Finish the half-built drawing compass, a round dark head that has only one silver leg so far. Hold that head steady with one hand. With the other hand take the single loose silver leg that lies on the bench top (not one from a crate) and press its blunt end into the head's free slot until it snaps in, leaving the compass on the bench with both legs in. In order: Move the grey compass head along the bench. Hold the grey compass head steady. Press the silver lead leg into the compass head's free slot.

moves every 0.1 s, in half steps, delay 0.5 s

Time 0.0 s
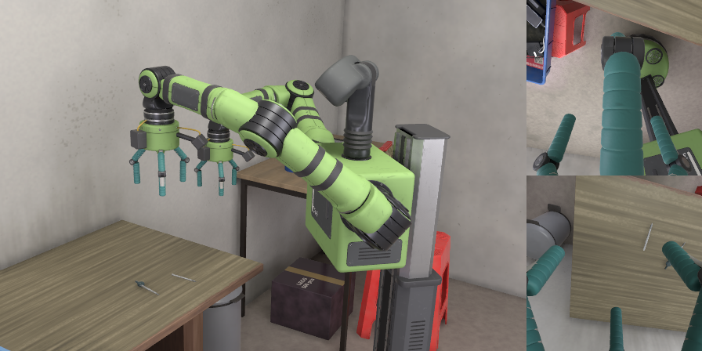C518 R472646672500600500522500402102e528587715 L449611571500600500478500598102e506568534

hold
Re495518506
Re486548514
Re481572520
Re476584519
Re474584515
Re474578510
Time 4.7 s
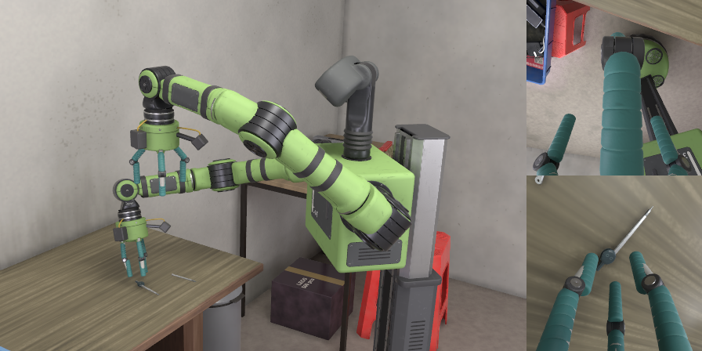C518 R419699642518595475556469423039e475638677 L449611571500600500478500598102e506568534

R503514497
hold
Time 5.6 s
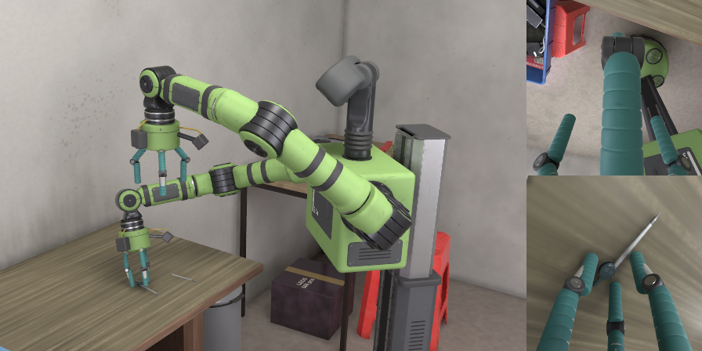C518 R421705641518595475556470423039e476641676 L449611571500600500478500598102e506568534

hold
R500498500495500496500
hold
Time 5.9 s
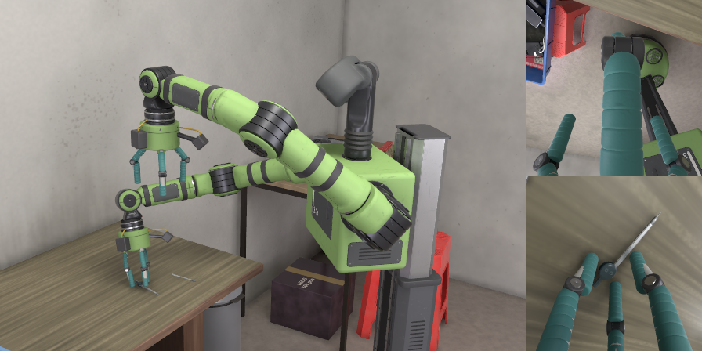C518 R421705641518595475556469423039e476641676 L449611571500600500478500598102e506568534

hold
R500500500500500500507
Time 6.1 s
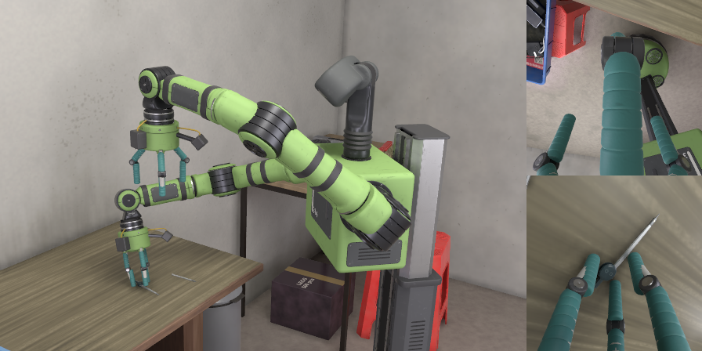C518 R421705641520595474556467424026e476641676 L448611571500600500478500598102e506568534

hold
hold
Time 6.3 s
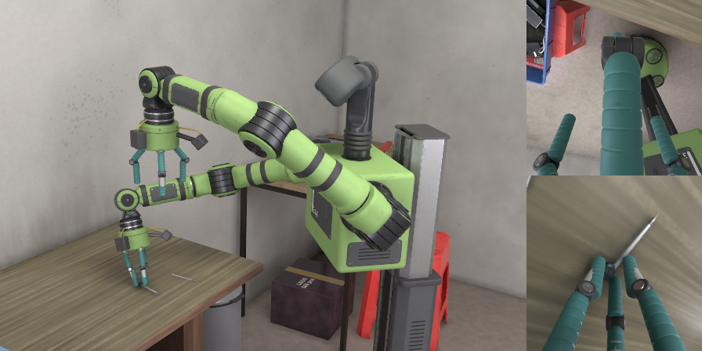C518 R421705641521594473555465424022e476641675 L449611571500600500478500598102e506568534

hold
hold
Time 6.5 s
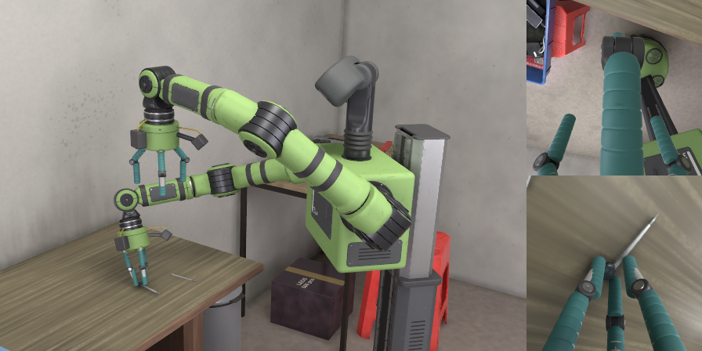C518 R421705641522593472555464424022e475641674 L449611571500600500478500598102e506568534

R504488498498496499500
R512478495498488496500
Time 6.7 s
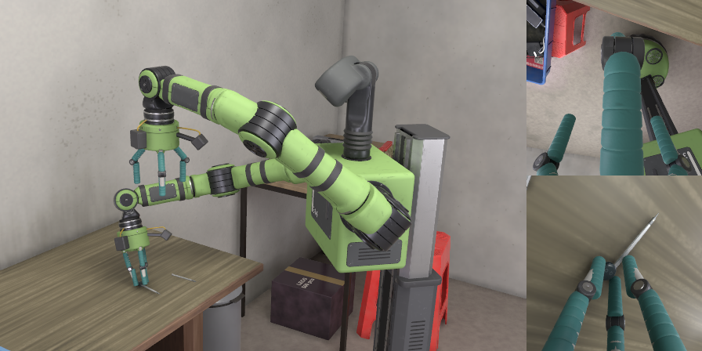C518 R421705641522593472555464425022e475641674 L448611571500600500478500598102e506568534

R527470486497468497500
R541472479500448497500
R552478475498434499500e496486502
R556482473500430497500e497490497
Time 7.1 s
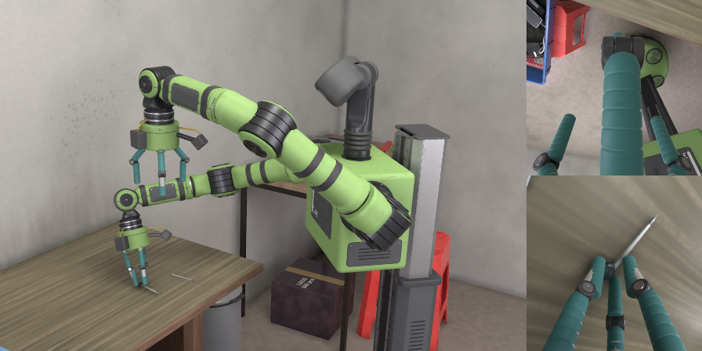C518 R421705641522593472555464425022e475641674 L449611571500600500478500598102e506568534

R559490473500428497500
R558492470500428500500
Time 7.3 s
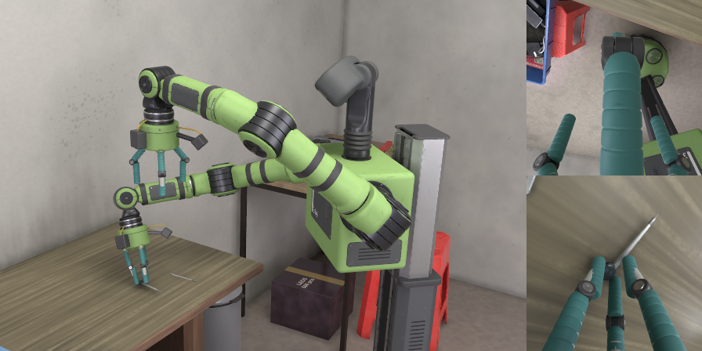C518 R422703641523593472556463426022e475640675 L448611571500600500478500598102e506568534

R558498470500428500500
R558500470500430500500
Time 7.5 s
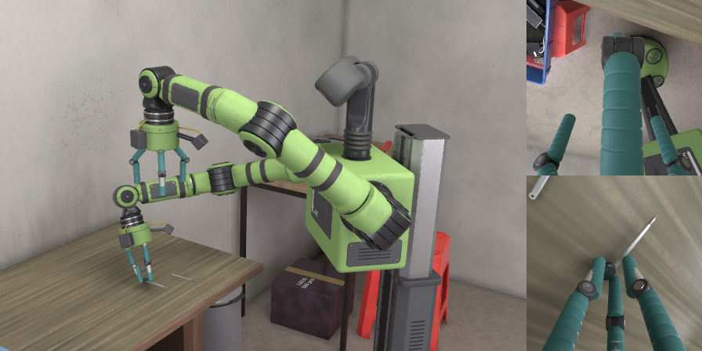C518 R425701639528593475565463434022e475640675 L449611571500600500478500598102e506568534

R560502472500430497500
R559504473501430498500
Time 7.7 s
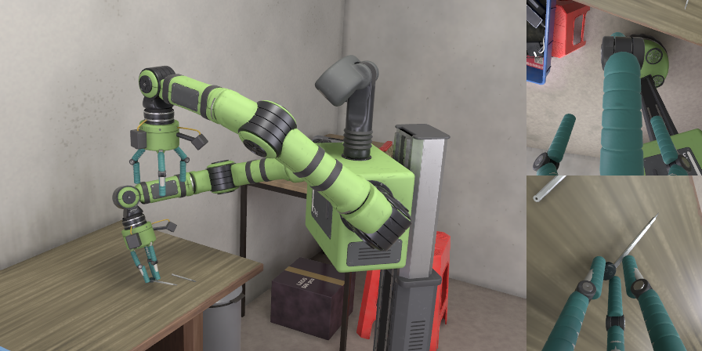C518 R431699636534593483580462453022e475638675 L449611571500600500478500598102e506568534

R556508473500428500500
R554512472500430500500e493496489
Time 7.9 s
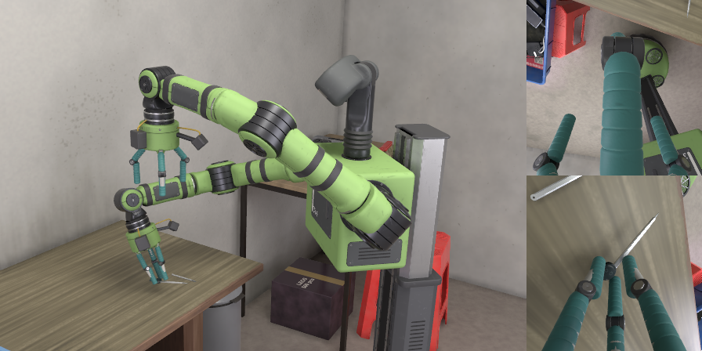C518 R436698634536593490588463472022e475639675 L449611571500600500478500598102e506568534

R550516474498434499500e490490487
R543518479501442498500e492490488
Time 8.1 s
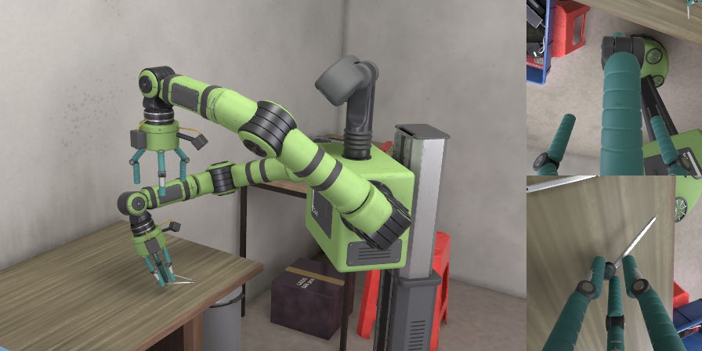C518 R441698631537593498592463491022e475639675 L449611571500600500478500598102e506568534

R534520484500456500500e496500489
R525522489500470500500e499506492
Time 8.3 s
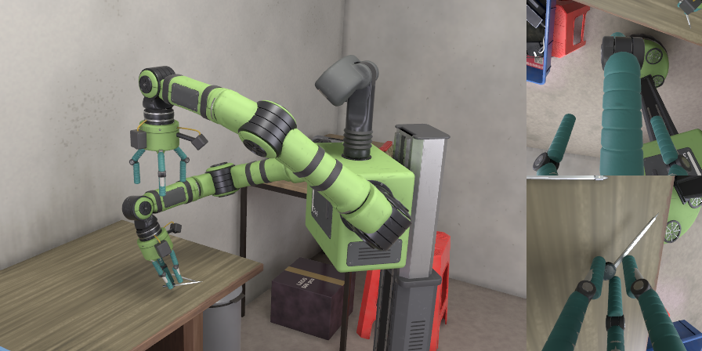C518 R446698629537593506592462510022e475640674 L449611571500600500478500598102e506568534

R514520493
R505516497
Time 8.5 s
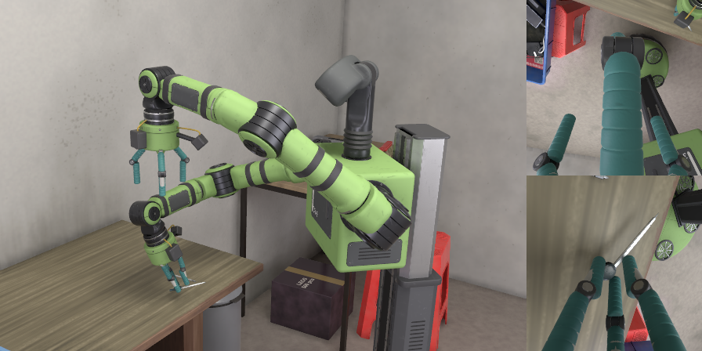C518 R451700627535593514588463530022e475640673 L449611571500600500478500598102e506568534

R501510498
hold
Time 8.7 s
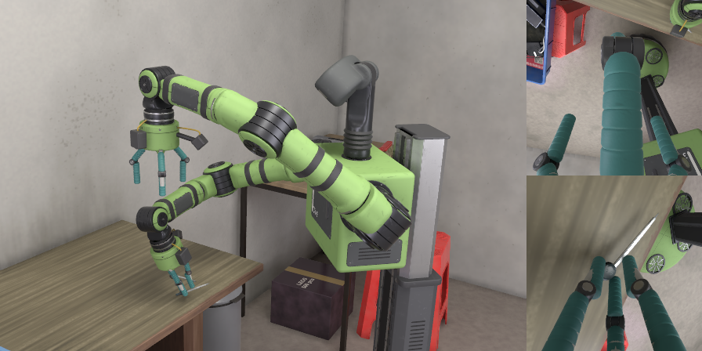C518 R454701625532593520581462544022e474639672 L449611571500600500478500598102e506568534

hold
hold
